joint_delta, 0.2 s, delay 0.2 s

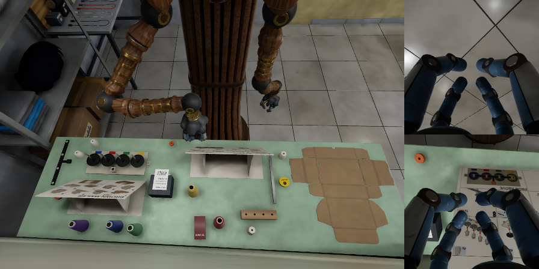R joints 51 54 -107 137 54 -106 38, 395 -95 985, -1 -1 -100, 66 75 -1, 28, tips 0 -24 179, 24 0 179, 0 24 178, -24 0 179. L joints 91 -1 50 51 1 -50 -51, -178 442 425, 0 0 -100, 0 -100 0, 30, tips 0 24 178, 25 0 179, 0 -25 179, -25 0 179. Torso joints 474. Base. Camera 908 17 1975, -46 -7 -89, -6 100 -5

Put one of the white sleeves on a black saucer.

R327454564440484472576500t500500500i500500499m500500500r501500499 L500499500502502498500501t500501500i500500500r500500500 B500500500
